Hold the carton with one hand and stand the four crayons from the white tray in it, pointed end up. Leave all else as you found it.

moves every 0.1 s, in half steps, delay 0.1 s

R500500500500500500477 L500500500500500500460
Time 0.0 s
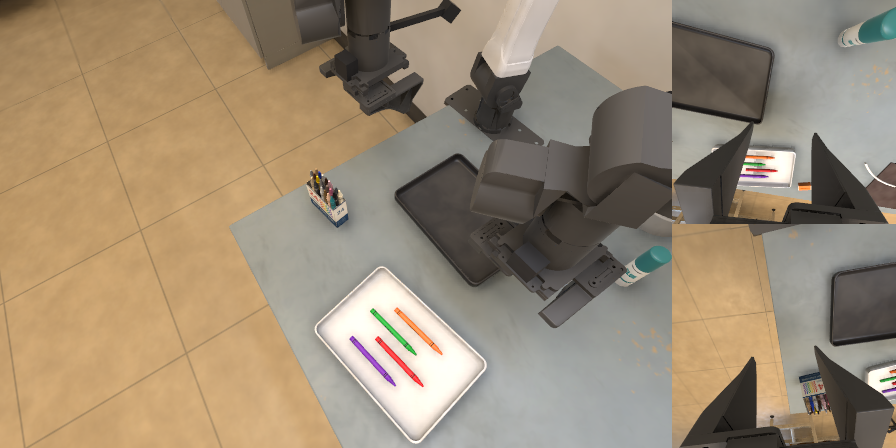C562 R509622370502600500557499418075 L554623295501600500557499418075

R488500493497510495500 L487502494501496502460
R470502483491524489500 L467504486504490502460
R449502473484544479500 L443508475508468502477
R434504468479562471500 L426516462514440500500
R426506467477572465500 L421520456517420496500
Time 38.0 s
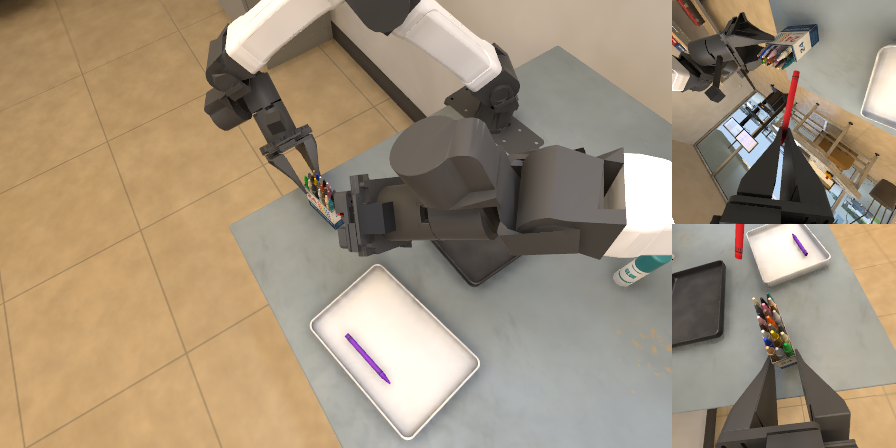C562 R475638338542568440414508449029 L487606313416545529495548412007

L461464587441538560500
L466492577445532547500
L468518566452524533500
L476536551468516521500
L483538532
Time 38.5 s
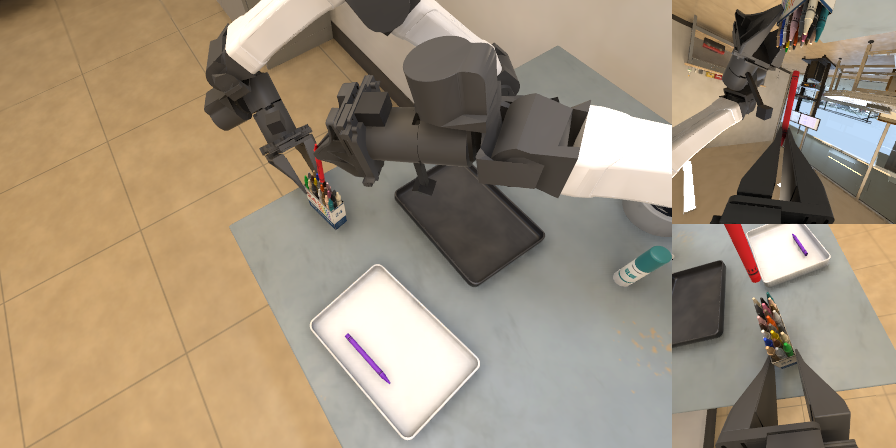C562 R475638338542568440414508449029 L480602329411527536464504407007

L491530520
L491518513
L493514507
L494514506498500501500
L494514506
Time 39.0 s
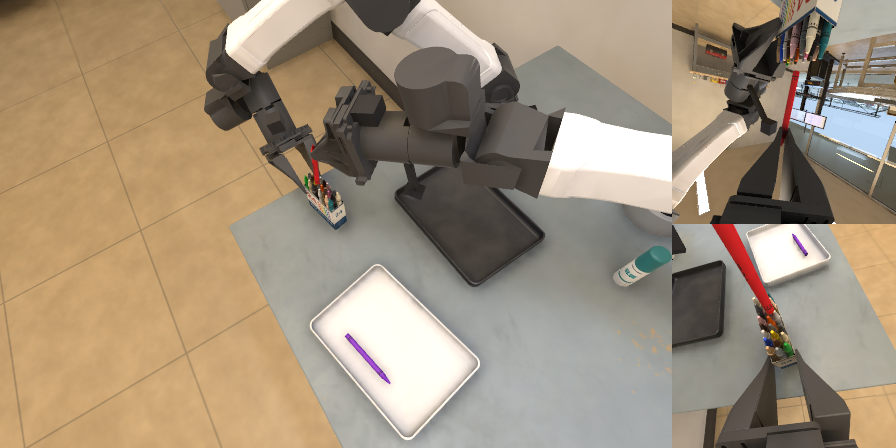C562 R475638338542568440414508449029 L478607332411526537462500408007

hold
hold
L499508506
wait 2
L498524504497500499500
L495538503496500498500
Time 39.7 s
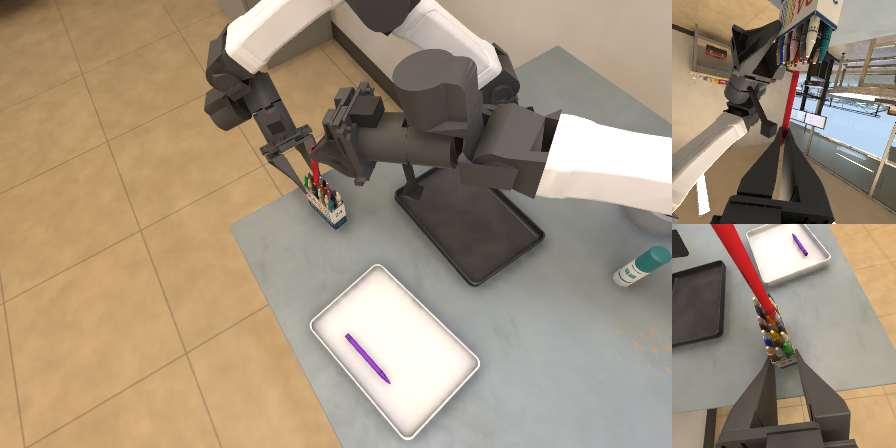C562 R475638338542568440414508449029 L478607332411526537462500408007

L495546503495500496500
L496546505496500493500
L494546502
L496546500497500495500
L496546500497500495500
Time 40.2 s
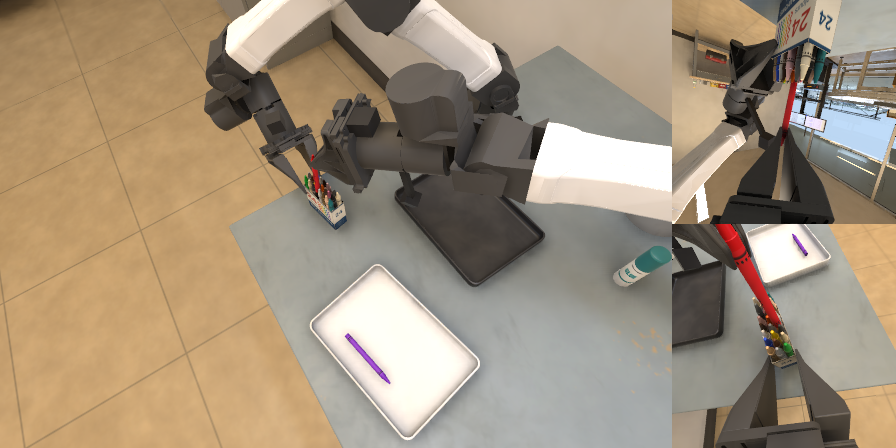C562 R475638338542568440414508449029 L477614332412530536462500408007

L493548497497498495500
L492554498497498495500
L492554498
L492548498498500497500
L493538497498500497500
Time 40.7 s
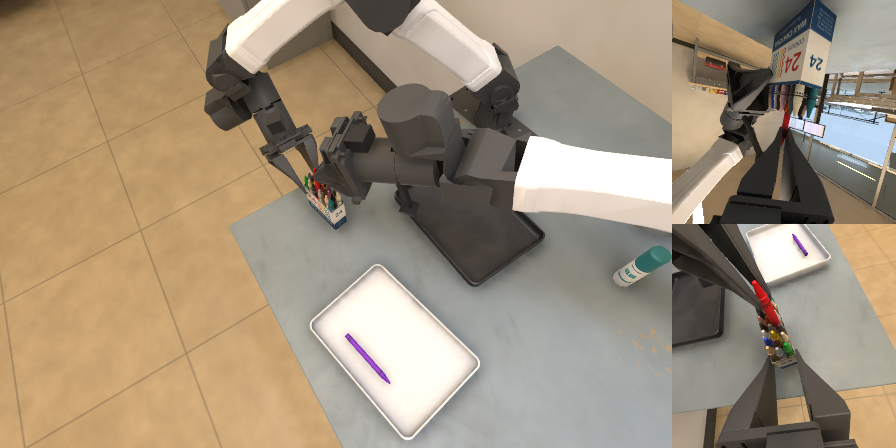C562 R475638338542568440414508449029 L476622332412533536462499407007

L495528496
hold
hold
hold
L497516495499500498506
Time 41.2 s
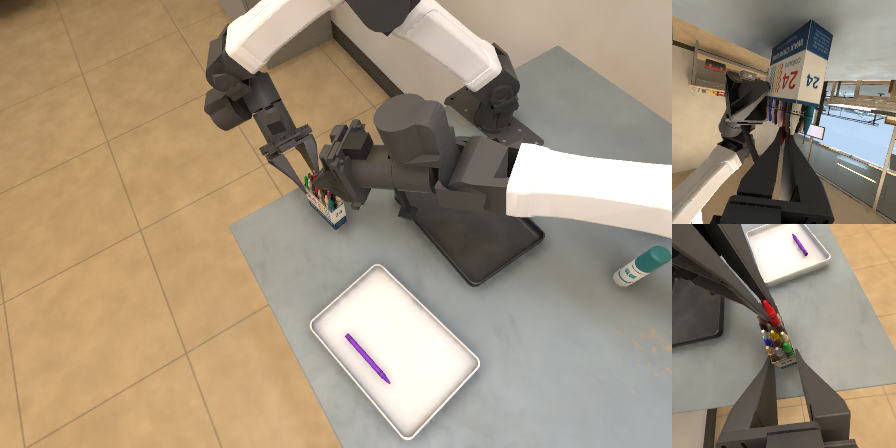C562 R475638338542568440414508449029 L476625332413534536462499407007

hold
hold
hold
L497512495
L495492496501500502500
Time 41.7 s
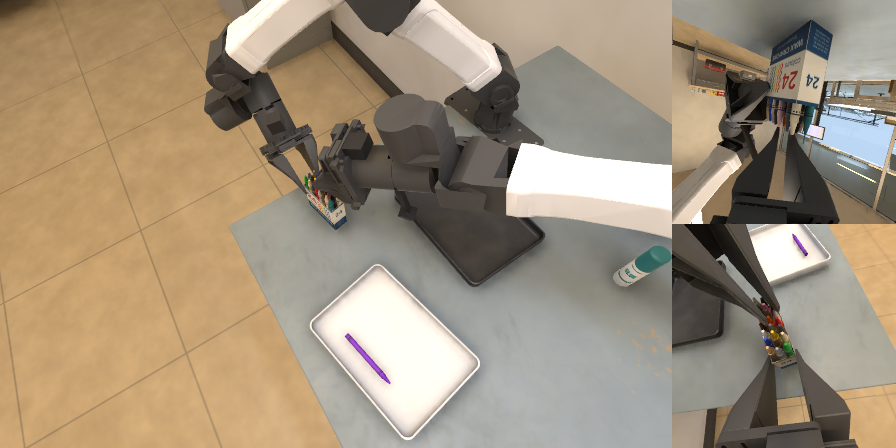C562 R475638338542568440414508449029 L476625332413534536462499407013

L497468495503498505509
L505442482509496503500
L515422464519492497500
L524428444539482482500
L528450429554470465500
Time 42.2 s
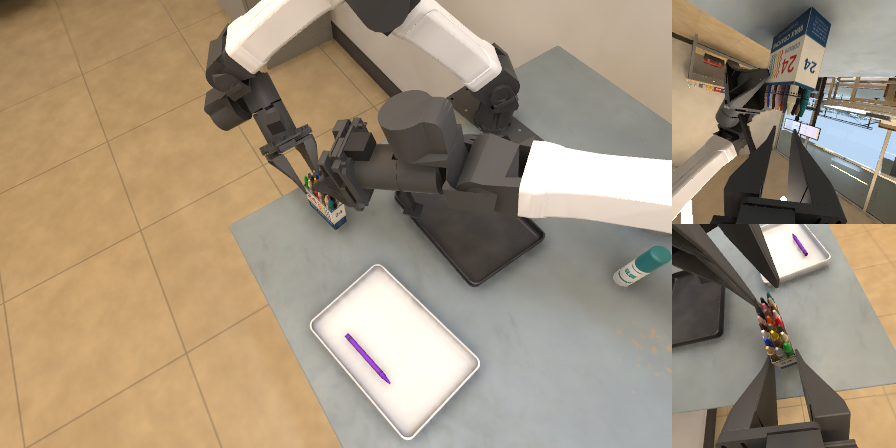C562 R475638338542568440414508449029 L478618327413534534468513406022

L532480420561464454500
L532498420559462448500
L533512422556460447500
L536518422557456444500
L536516422555454445500
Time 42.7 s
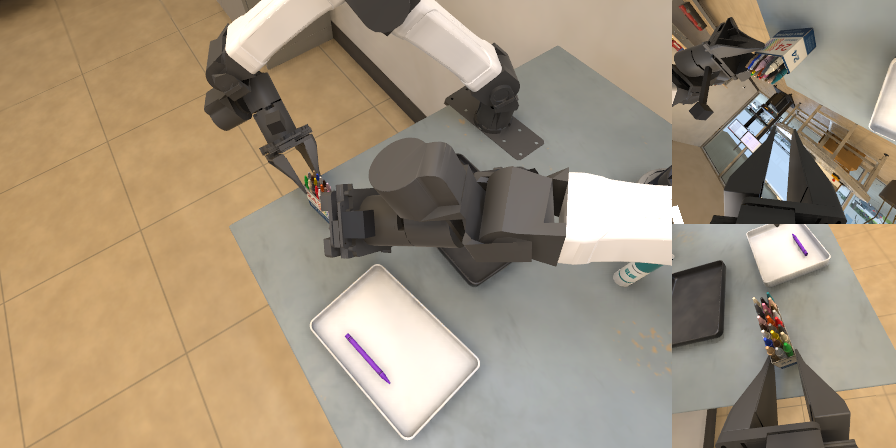C562 R475638338542568440414508449029 L485620308421555528515561422022

L531512423554452446500
L528512422552450448500
L528510425548448450500
L524508427547446451500
L524512430545444452500
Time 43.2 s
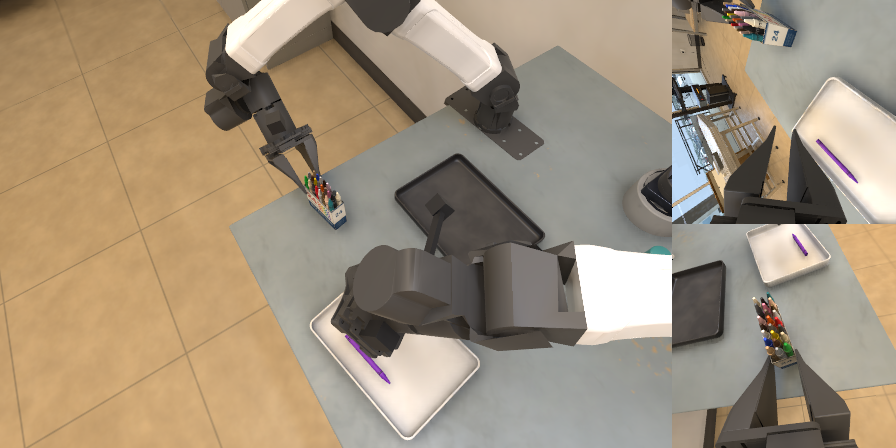C562 R475638338542568440414508449029 L491627292438575525565566463022

L520518432544442450500
L519526433543440449500
L519536433540440448500
L520546435537440447500
L519554440532446451500
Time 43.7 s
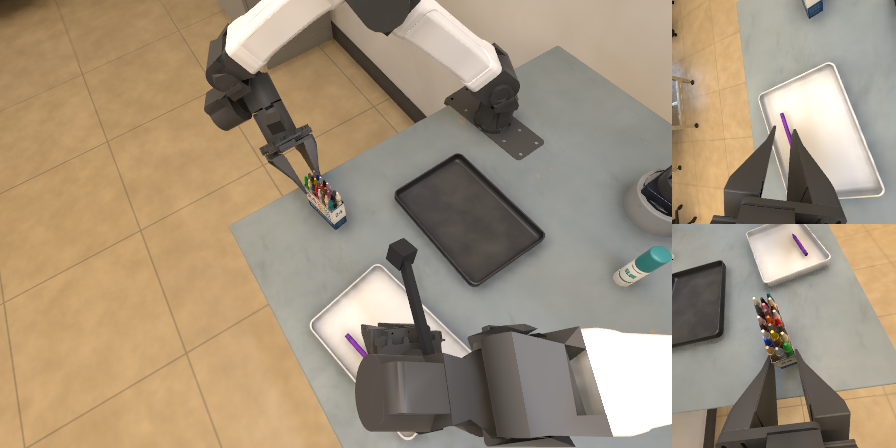C562 R475638338542568440414508449029 L497633274462588529591530529022

L514554448525454458500
L507548467516470473500
L502538484
L501528490
L503524498
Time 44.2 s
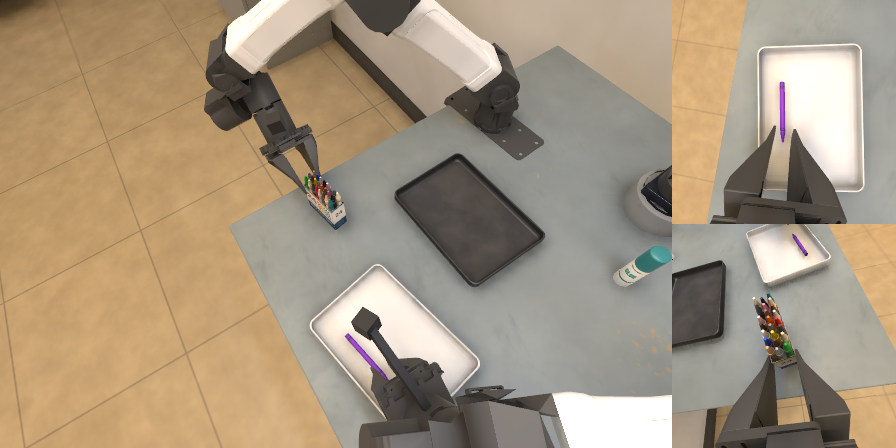C562 R475638338542568440414508449029 L499642267472590532586509550022

L502520499502500496500
hold
hold
hold
L501516497
L500524496
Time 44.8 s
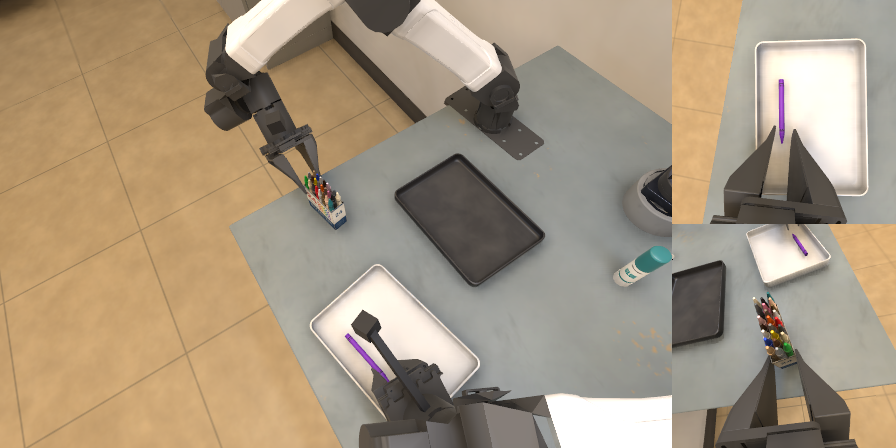C562 R475638338542568440414508449029 L499643267473591532586508550022

L500536496502498499500
L500542496
L502540496502500499500
L502530496502500499485
L503522498
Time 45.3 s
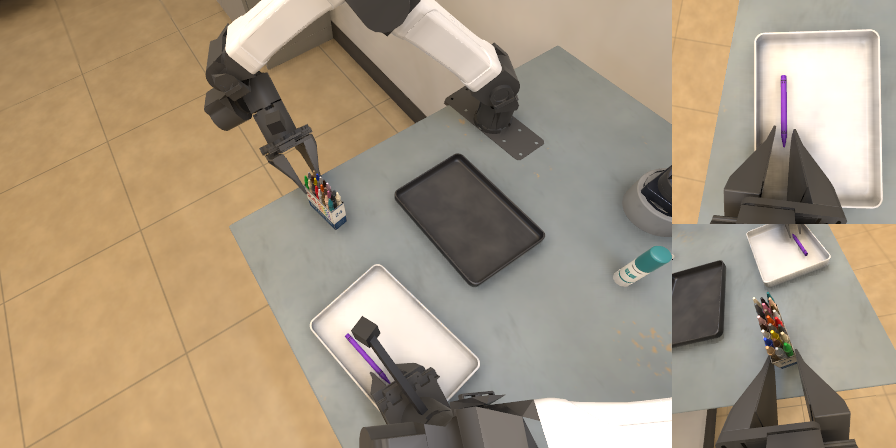C562 R475638338542568440414508449029 L498649266471590532586510551021

hold
L505516497501500497497
L505514497
L505494497
L506472498499502498500
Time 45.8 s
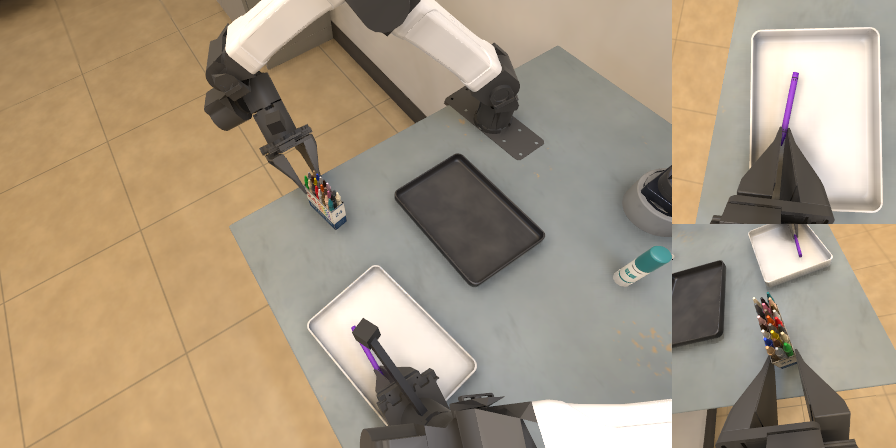C562 R475638338542568440414508449029 L498649266471590533586510551007

L502442506492512510500
L494416516486524526500
L485402531475540542500
L479400552468556554500
L478410566464562559500
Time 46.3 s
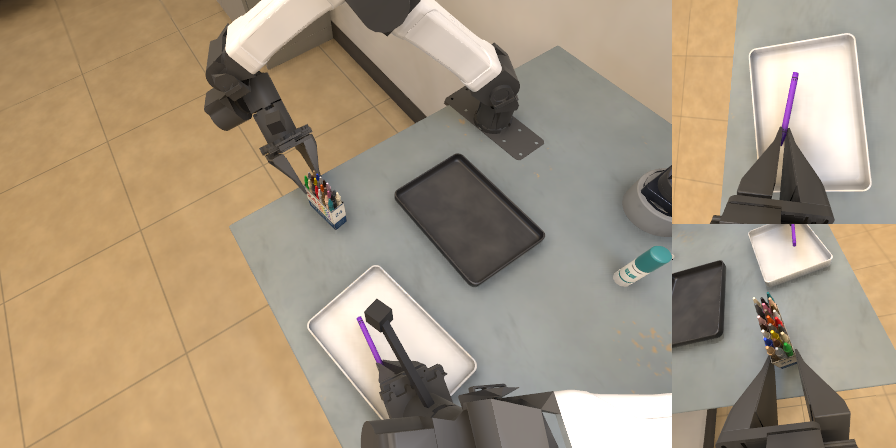C562 R475638338542568440414508449029 L498637270464589529591527531007

L482420571460562559500
L484430572458558556500
L487438572455558553500
L488442574454556554500
L486442578452554555500
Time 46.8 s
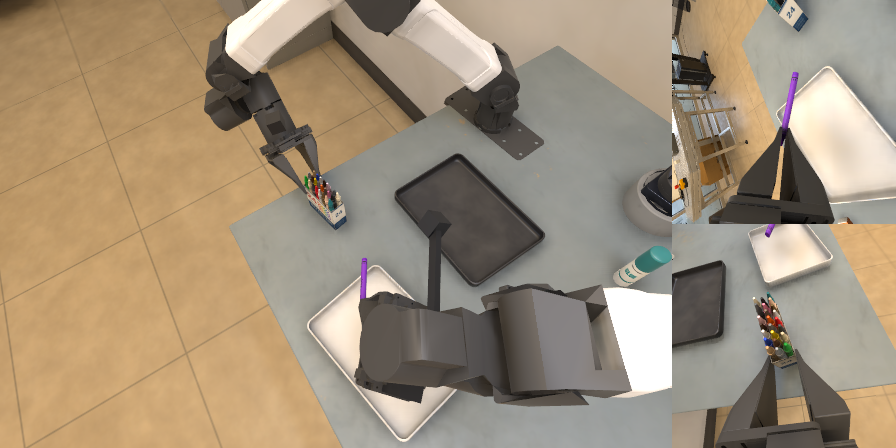C562 R475638338542568440414508449029 L494622287440576526570565471007

L485438581450552556500
L485436581450550556500
L484432582449548557500
L484432582446548556500
L482430583444546557500
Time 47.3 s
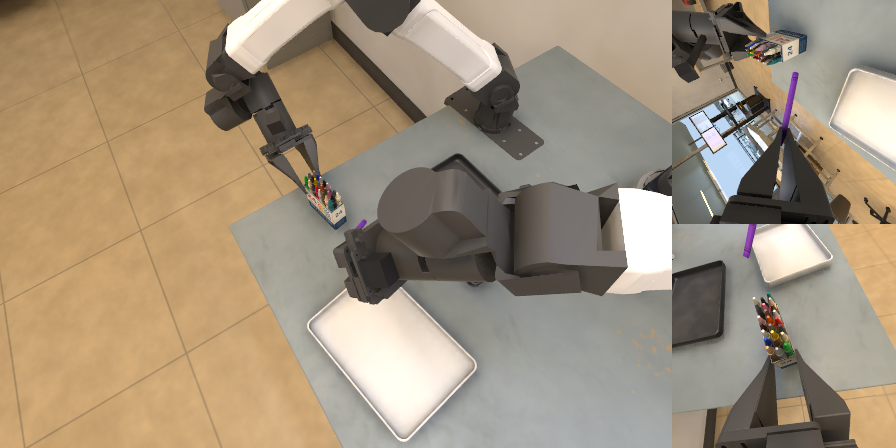C562 R475638338542568440414508449029 L490613306423557528517561423007

L478432583443544558500
L477448582442540554500
L479474578440538548500
L478510566448530534500
L479538552463520519500
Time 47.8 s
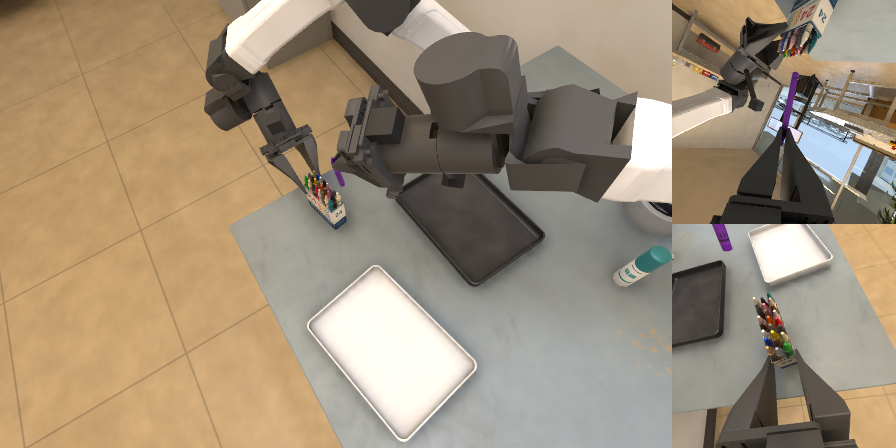C562 R475638338542568440414508449029 L487599323413536534471519406007

L483544537479510509500
L488534522
L490518514498502504500
L489508509
L492504505
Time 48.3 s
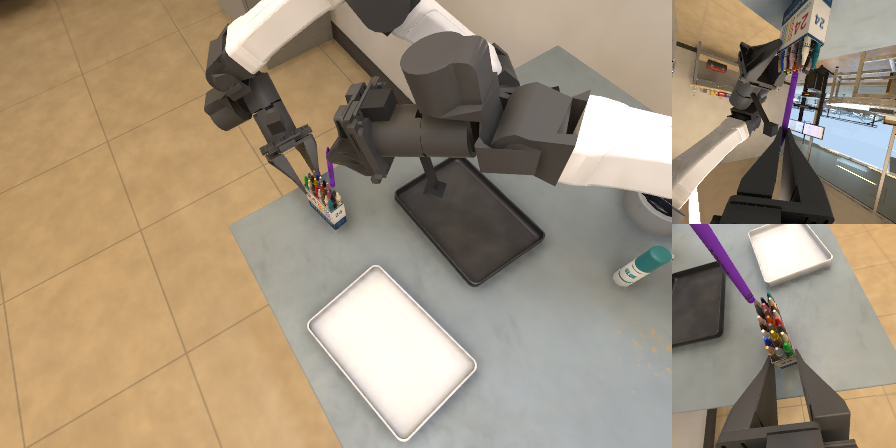C562 R475638338542568440414508449029 L484607330414536536462500408007

L493506504
hold
L495510503
hold
hold
L493524504499500498500
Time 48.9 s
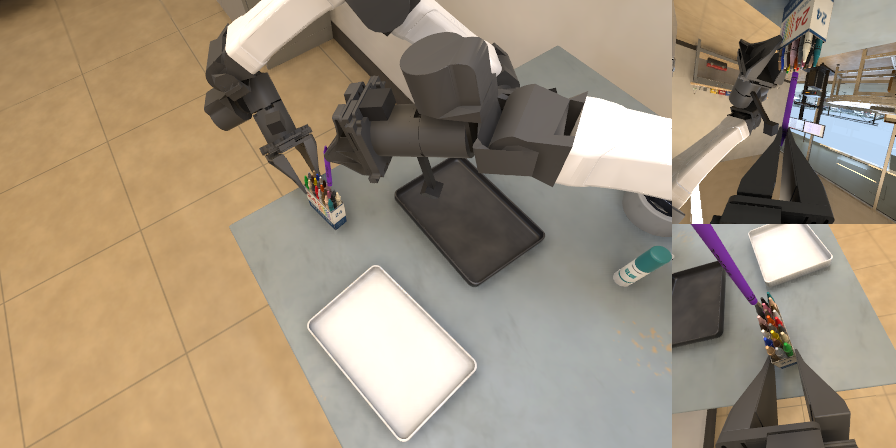C562 R475638338542568440414508449029 L483607331414535536462500408007

L493536504498500497500
L495540508
L496536505499500498500
L495540503498500497500
L495546503497500495500
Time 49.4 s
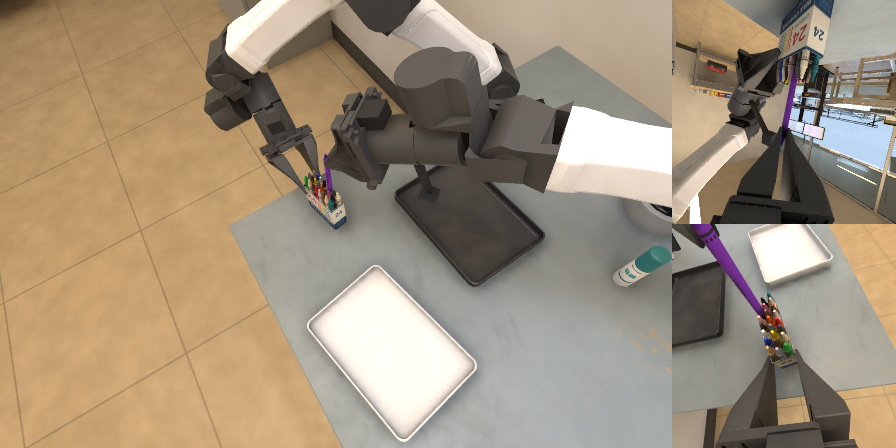C562 R475638338542568440414508449029 L483612331414537536462500408007

L497552507497500495500
L496554505497500495500
L496556505497500495500
L496558505497500495500
L498554504497500495500
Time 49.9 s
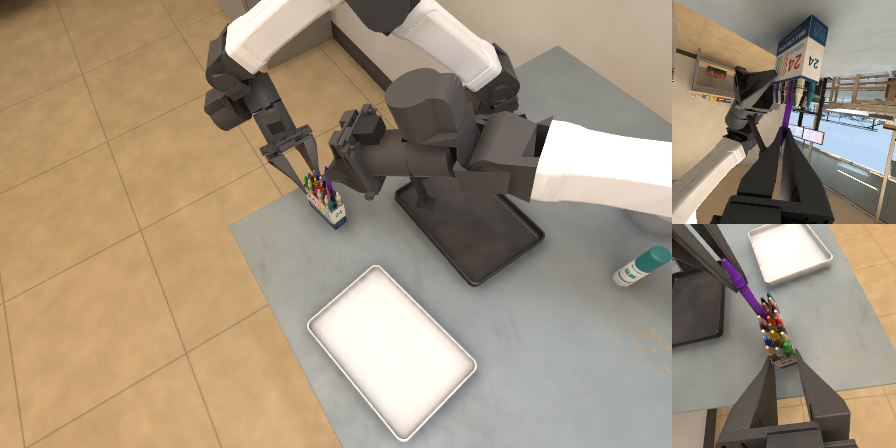C562 R475638338542568440414508449029 L482621332415540535461499408007

L499548503
L499536503
L499528503498500497500
hold
hold
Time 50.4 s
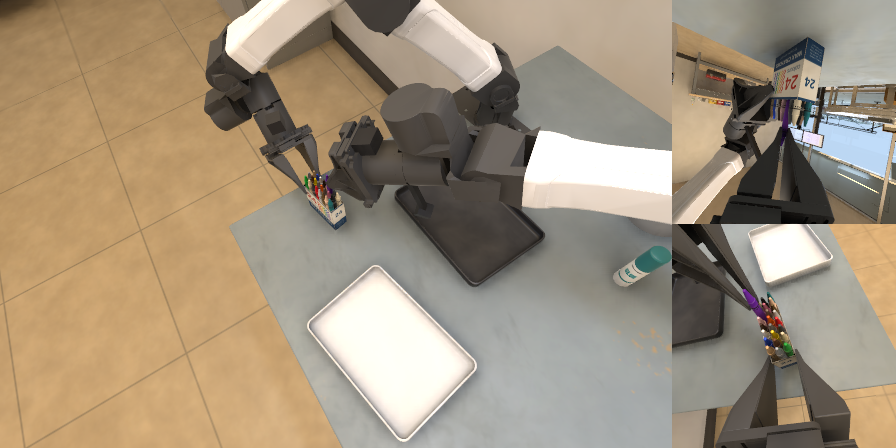C562 R475638338542568440414508449029 L482625332416542535461499408007

L500498500500500500500
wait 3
L501498502500500500506
hold
L500498500
L498488501
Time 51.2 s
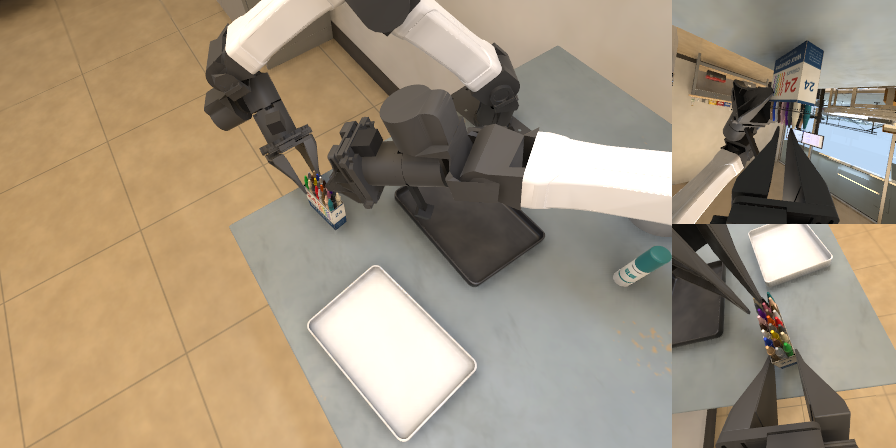C562 R475638338542568440414508449029 L482625332416542535461499408013

L500470504499502503500
L507446500502502506500
L524432489502500506500
L556426480
L580432465
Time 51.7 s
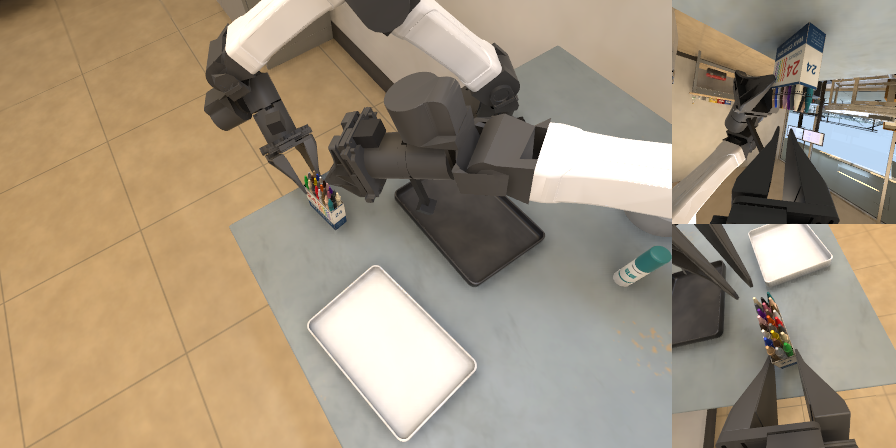C562 R475638338542568440414508449029 L484618331415540535461499408013

L585448466
L571462473
L543478486
L523490495501500502500
L510496501
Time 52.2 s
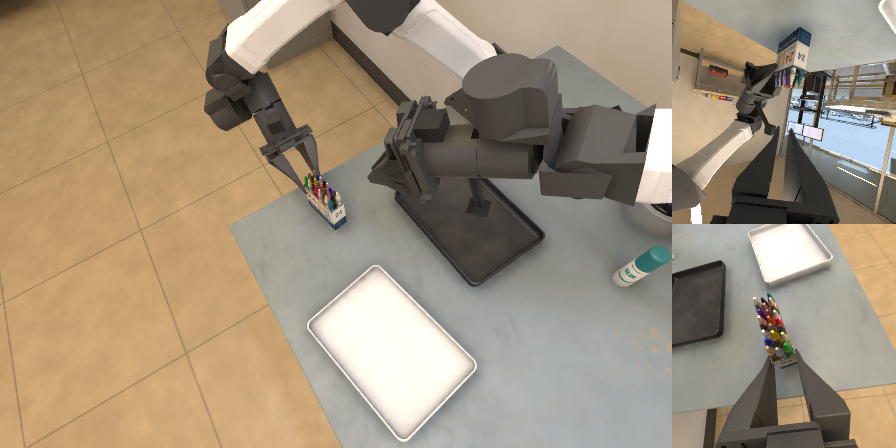C562 R475638338542568440414508449029 L499610324415539535461499408013

hold
hold
R500508500501500502511
hold
hold
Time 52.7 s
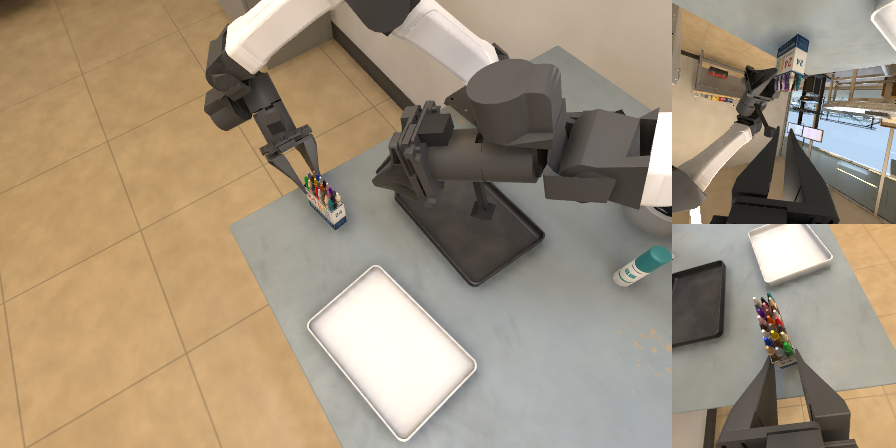C562 R474638338542568440414508449035 L499612324415540535461499408013

hold
R501502502502500499509
R495492508501502502500
R491480515502504506500
R480460527500510512500
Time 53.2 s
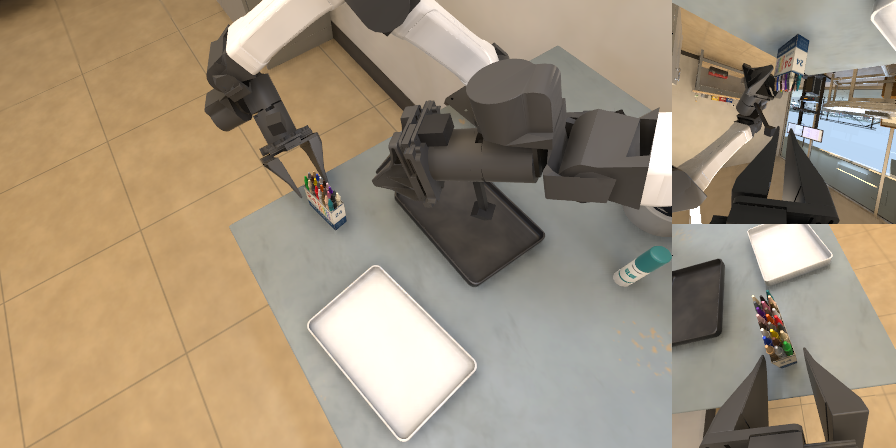C562 R474639338541568440414507449049 L499612324415540535461499408013

R470436538500516519500
R466420539501520523500
R468414535501520523500
R471422526500518522500
R479436519498514516500
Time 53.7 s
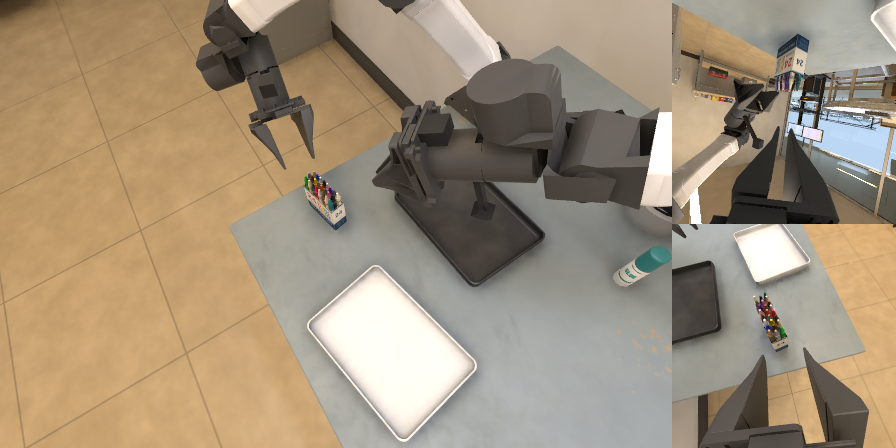C562 R469627346525573437408497460049 L499612324415540535461499408013

R488456510
R493474504499504506500
R497482502
hold
hold
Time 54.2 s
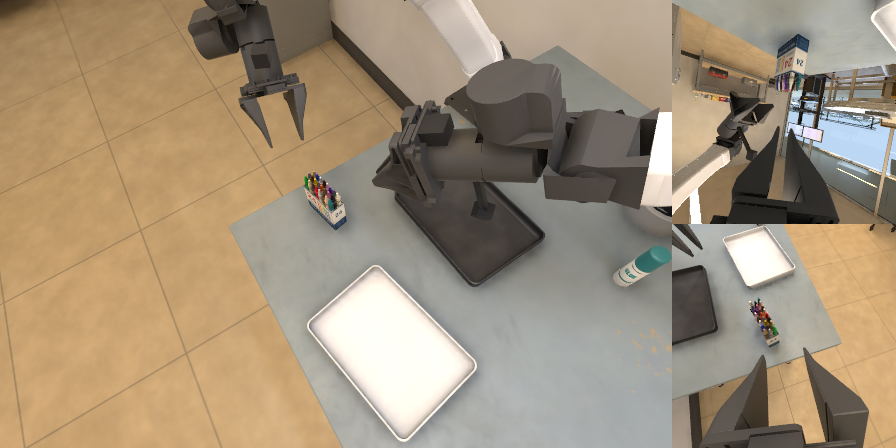C562 R466621348517574435407491465049 L499612324415540535461499408013

hold
hold
hold
hold
hold
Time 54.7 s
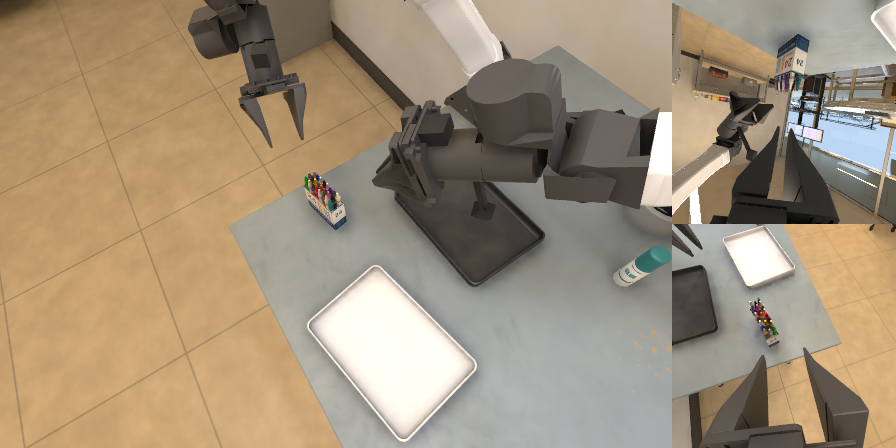C562 R466621348517574435407491465049 L499612324415540535461499408013

hold
hold
hold
hold
hold
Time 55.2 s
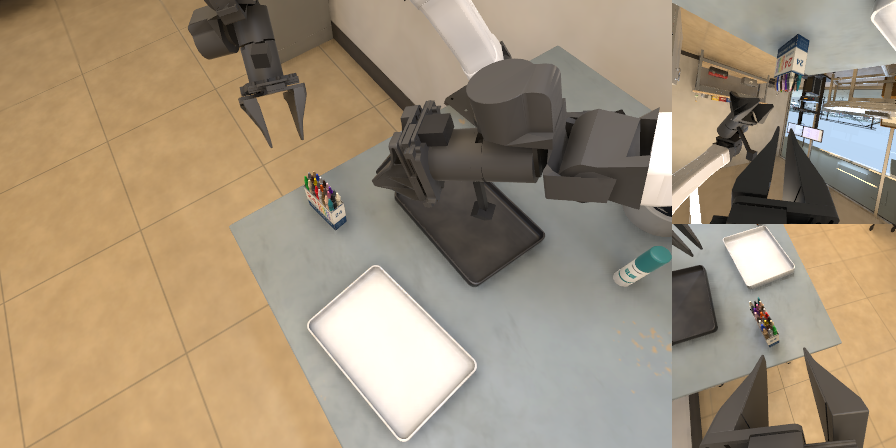C562 R466621348517574435407491465049 L499612324415540535461499408013

done
